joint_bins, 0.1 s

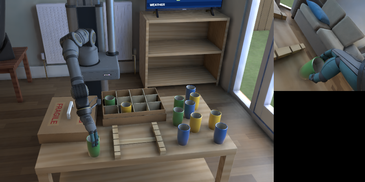R joints 17 72 32 55 -31 25 -7, 694 29 530, 0 0 -100, 96 28 0, 47, tips 13 9 105, 18 69 105, 4 68 105. Torso joints 265. Base. Camera 1556 101 1256, -86 12 -49, 14 99 0

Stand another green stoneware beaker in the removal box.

128 127 128 128 128 128 128 100 128 128 128 128 128 128 128 128 128 128 128 128 128
